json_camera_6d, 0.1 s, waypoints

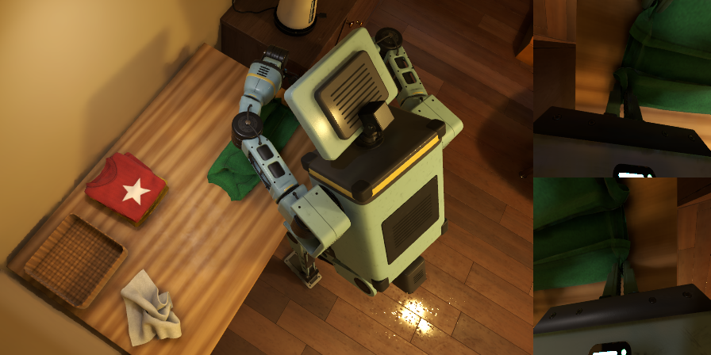R 116 -229 1614, -24 40 88, 52 -71 47, 6. L 18 -303 1633, -8 51 86, -52 71 -47, 8. Base. Camera 1412, 10 -37 -92
{"right": {"position": [0.116, -0.229, 1.614], "rotation": [-0.818, -0.574, 0.038, 0.523, -0.714, 0.465], "gripper": 0.006}, "left": {"position": [0.018, -0.303, 1.633], "rotation": [0.850, 0.484, -0.208, -0.521, 0.713, -0.470], "gripper": 0.008}, "base": [0.000, 0.000, 0.000]}

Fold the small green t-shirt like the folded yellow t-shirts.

{"right": {"position": [0.113, -0.225, 1.616], "rotation": [-0.819, -0.572, 0.043, 0.523, -0.714, 0.466], "gripper": 0.007}, "left": {"position": [0.014, -0.299, 1.634], "rotation": [0.851, 0.482, -0.209, -0.519, 0.713, -0.472], "gripper": 0.007}, "base": [0.000, 0.000, 0.000]}
